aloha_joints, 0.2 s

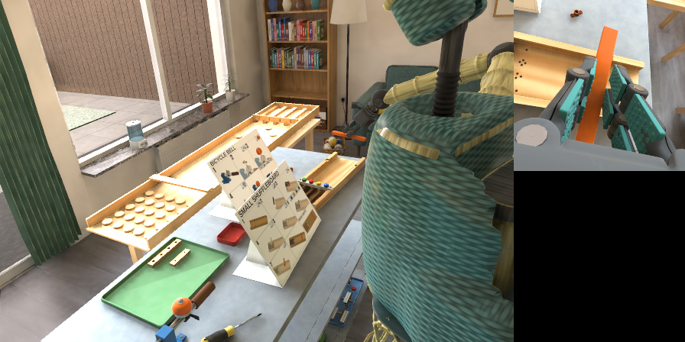R joints 137 70 21 98 96 24 8, 805 -585 241, 64 14 -75, 22 -98 1, 19. Torso joints 775. Base. Camera -356 771 928, 74 -51 -44, -60 -80 -8
[2.393, 1.220, 0.366, 1.709, 1.682, 0.423, 0.140, 0.17, 0.775, 0.000, 0.000, 0.000]

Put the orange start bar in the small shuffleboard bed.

[2.361, 1.197, 0.390, 1.701, 1.712, 0.409, 0.121, 0.00, 0.775, 0.000, 0.000, -0.024]
